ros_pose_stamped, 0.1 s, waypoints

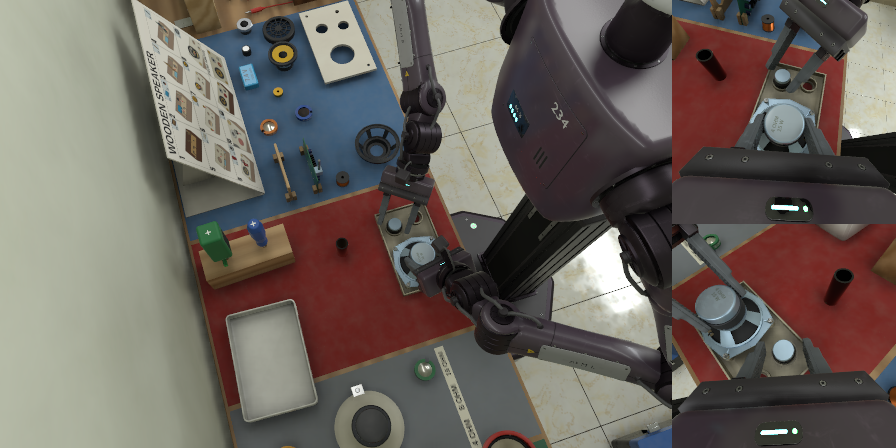R 282 -78 31, 41 53 -75, 79 -61 0, 53. L 256 21 57, 13 -66 -74, -98 -19 0, 56. Base. Camera 513 323 1149, -9 -36 -93, -96 29 -3
right_pose: {position: {x: 0.2822, y: -0.0779, z: 0.0313}, orientation: {x: -0.839, y: -0.412, z: -0.320, w: 0.157}}
right_gripper: {position: 0.0526}
left_pose: {position: {x: 0.2555, y: 0.0213, z: 0.0567}, orientation: {x: 0.718, y: -0.596, z: 0.277, w: 0.228}}
left_gripper: {position: 0.0557}
base: {forward: 0.0000, left: 0.0000, turn_left: 0.000}

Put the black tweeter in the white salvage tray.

right_pose: {position: {x: 0.2819, y: -0.0780, z: 0.0316}, orientation: {x: -0.840, y: -0.412, z: -0.317, w: 0.156}}
right_gripper: {position: 0.0156}
left_pose: {position: {x: 0.2541, y: 0.0208, z: 0.0536}, orientation: {x: 0.723, y: -0.592, z: 0.276, w: 0.227}}
left_gripper: {position: 0.0420}
base: {forward: 0.0008, left: 0.0006, turn_left: 0.001}
